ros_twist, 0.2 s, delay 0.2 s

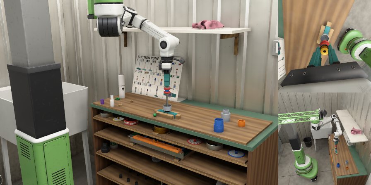R 651 -100 208, 0 1 -100, -86 -51 0, 26. Base. Camera -674 -1124 607, 70 66 -26, 68 -73 -3

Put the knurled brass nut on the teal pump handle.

twist: {linear: {x: 0.000, y: 0.000, z: -0.002}, angular: {x: 0.00, y: 0.00, z: 0.09}}
gripper: {position: 0.041}
cmd_vel: {linear: {x: 0.000, y: 0.000}, angular: {z: 0.00}}
